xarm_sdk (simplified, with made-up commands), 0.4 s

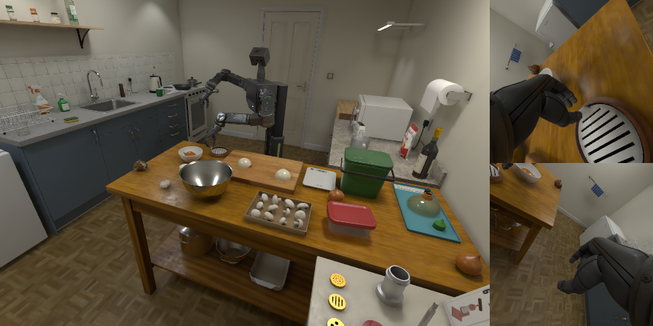R 477 -170 193, 0 0 -100, 87 50 0, 26, tips 13 13 105, 12 65 105, 5 36 62, -9 34 55, -18 32 50. L 510 349 63, -6 21 -98, -99 9 8, 17, tips 13 -24 104, 17 -54 105, 4 -54 106, -10 -54 102, -23 -55 92. Base. Camera 729 1823 693, -27 -85 -46, -96 28 3
right.set_servo_cartesian([476.8, -170.1, 193.3, 179.7, -0.1, 119.8])
right.set_gripper_position(269)
right.move_thumb(12.5, 12.8, 104.7)
right.move_index(12.5, 65.5, 105.2)
right.move_middle(5.5, 36.3, 62.5)
right.move_ring(-8.7, 33.9, 55.3)
right.move_little(-18.1, 32.4, 50.4)
left.set_servo_cartesian([509.7, 348.9, 63.1, 175.4, 11.6, -95.8])
left.set_gripper_position(176)
left.move_thumb(12.9, -24.5, 104.3)
left.move_index(17.3, -54.0, 105.2)
left.move_middle(3.7, -53.5, 105.6)
left.move_ring(-10.4, -53.7, 102.3)
left.move_little(-23.0, -55.3, 91.9)
base.move(0.0, 0.0, 0.0)

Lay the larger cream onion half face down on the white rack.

right.set_servo_cartesian([477.0, -170.2, 193.2, 179.7, -0.1, 119.8])
right.set_gripper_position(267)
right.move_thumb(12.6, 12.4, 104.4)
right.move_index(12.5, 65.3, 105.2)
right.move_middle(5.5, 36.3, 62.6)
right.move_ring(-8.8, 34.0, 54.6)
right.move_little(-17.7, 32.9, 50.1)
left.set_servo_cartesian([510.5, 348.7, 71.8, 175.4, 11.6, -95.9])
left.set_gripper_position(177)
left.move_thumb(12.9, -24.6, 104.3)
left.move_index(17.3, -54.8, 104.7)
left.move_middle(3.8, -54.5, 105.5)
left.move_ring(-10.4, -53.9, 102.4)
left.move_little(-23.0, -55.5, 91.9)
base.move(0.0, 0.1, 0.0)
